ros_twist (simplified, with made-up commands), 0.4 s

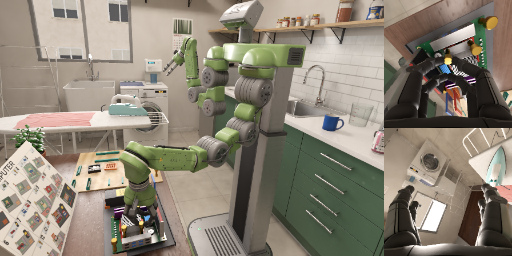R 223 -631 1231, 24 -75 -62, 74 56 -39, 126, tips 18 -74 147, 18 74 147, -18 74 147, -18 -74 147. L 539 356 838, -5 -19 -98, 93 -36 2, 11, tips 19 13 146, 18 -14 146, -18 -5 143, -18 5 143. Base. Camera 583 984 1381, -29 -90 -34, -96 29 4

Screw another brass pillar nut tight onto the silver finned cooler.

right_twist: {linear: {x: 0.000, y: 0.000, z: 0.000}, angular: {x: 0.00, y: 0.00, z: 0.00}}
right_gripper: {position: 0.126}
right_thumb: {thumb_x: 0.000, thumb_y: 0.000, thumb_z: 0.000}
right_index: {index_x: 0.000, index_y: 0.000, index_z: 0.000}
right_middle: {middle_x: 0.000, middle_y: 0.000, middle_z: 0.000}
right_ring: {ring_x: 0.000, ring_y: 0.000, ring_z: 0.000}
left_twist: {linear: {x: -0.006, y: 0.003, z: 0.001}, angular: {x: 0.00, y: 0.00, z: -0.38}}
left_gripper: {position: 0.000}
left_thumb: {thumb_x: 0.000, thumb_y: 0.000, thumb_z: 0.000}
left_index: {index_x: 0.000, index_y: 0.000, index_z: 0.000}
left_middle: {middle_x: 0.000, middle_y: 0.000, middle_z: 0.000}
left_ring: {ring_x: 0.000, ring_y: 0.000, ring_z: 0.000}
cmd_vel: {linear: {x: 0.000, y: 0.000}, angular: {z: 0.000}}
